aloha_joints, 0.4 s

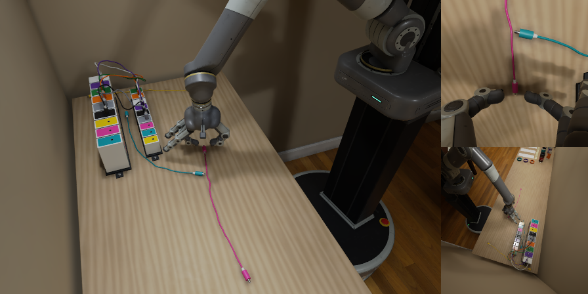R joints 18 49 -1 99 -16 38 6, 579 -194 37, -4 -6 -100, 87 -50 0, 36, tips 0 -31 158, 30 125 157, 0 28 160, -30 125 157. Torso joints 834. Base. Camera 929 532 813, -35 -62 -70, -87 50 0
[0.307, 0.848, -0.021, 1.736, -0.273, 0.667, 0.113, 0.23, 0.000, -0.031, 0.158, 0.030, 0.125, 0.157, 0.000, 0.028, 0.160, -0.030, 0.125, 0.157, 0.834, 0.000, 0.000, 0.000]

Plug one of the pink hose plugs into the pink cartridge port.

[0.305, 0.901, -0.025, 1.713, -0.259, 0.633, 0.136, 0.15, 0.000, -0.026, 0.158, 0.030, 0.125, 0.157, 0.000, 0.021, 0.160, -0.030, 0.125, 0.156, 0.834, 0.000, 0.000, 0.000]
